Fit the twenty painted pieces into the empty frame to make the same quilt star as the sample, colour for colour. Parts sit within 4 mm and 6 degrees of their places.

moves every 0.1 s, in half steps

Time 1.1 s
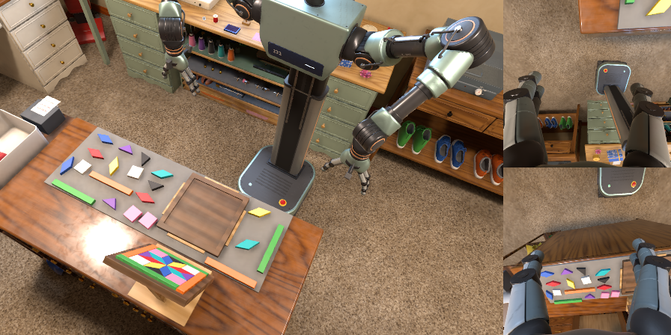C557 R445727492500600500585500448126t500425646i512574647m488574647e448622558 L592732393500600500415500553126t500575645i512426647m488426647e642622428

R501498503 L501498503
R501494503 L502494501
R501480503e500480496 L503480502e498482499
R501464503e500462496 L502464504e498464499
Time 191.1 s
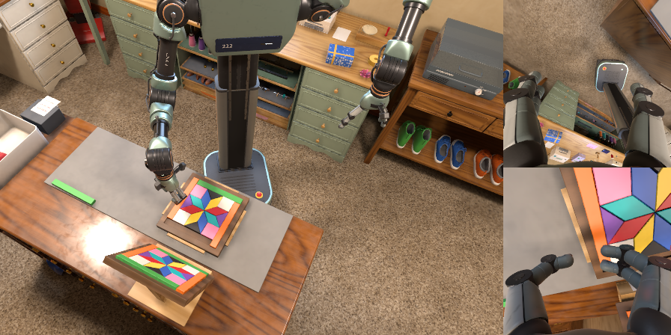C557 R442773395500600500577500436035t500473629i512525631m488525631e430727473 L609713438500600500401500485126t500575645i512426647m488426647e625603497

B499490500
B497476500
B495465500
R483504501501500498500 B495463499
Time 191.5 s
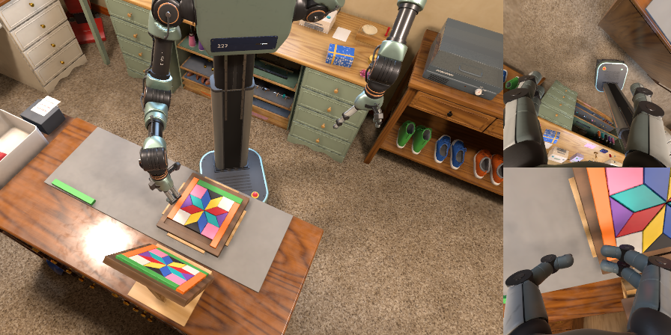C557 R437772395499600500577500436035t500473629i512525631m488525631e421727473 L605714438499600500401499485126t500575645i512426647m488426647e616602497

B496470499
B498486500
hold
hold
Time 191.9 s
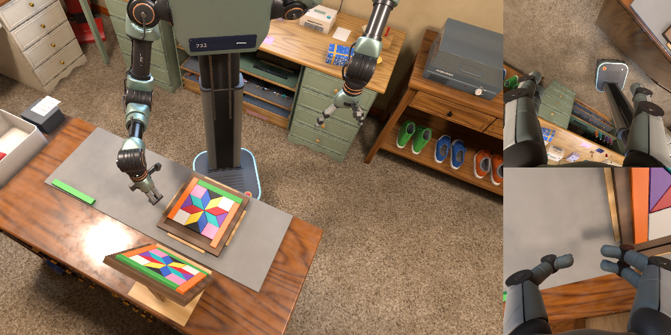C557 R422773395501600500577499436035t500473629i512525631m488525631e414727473 L589712437501600500401501485126t500575645i512426647m488426647e608603497

hold
hold
hold
hold
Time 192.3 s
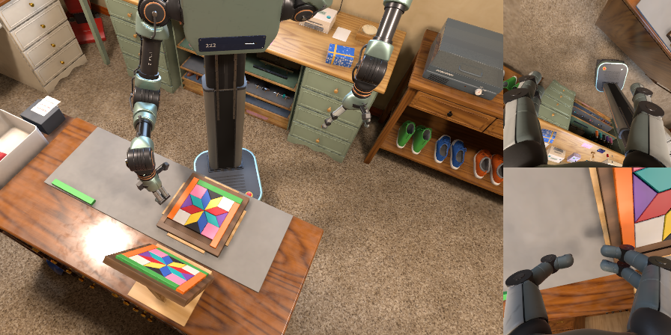C557 R428772395499600500577501436035t500473629i512525631m488525631e414727473 L595714438499600500401499485126t500575645i512426647m488426647e608603497

hold
hold
hold
R481496504500512500500t500505500i500496500m500496500
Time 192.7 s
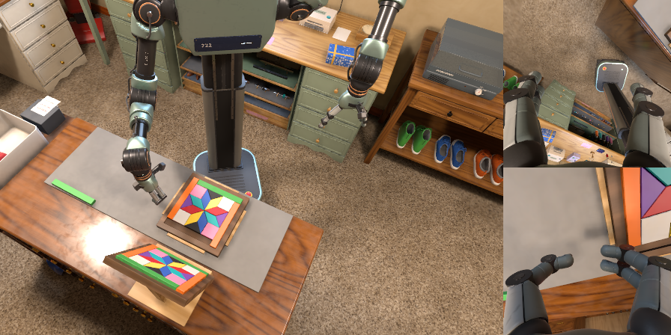C557 R425773395500600500577500436035t500473629i512525631m488525631e414727473 L592713438500600500401500485126t500575645i512426647m488426647e608603497

R443498509500528500500t500502500i500499500m500499500
R402500514500546500500t500503499i500498499m500498499
R369500517500560500500t500499500i500499500m500499500
R357500517500566500500t500501499i500498499m500498499
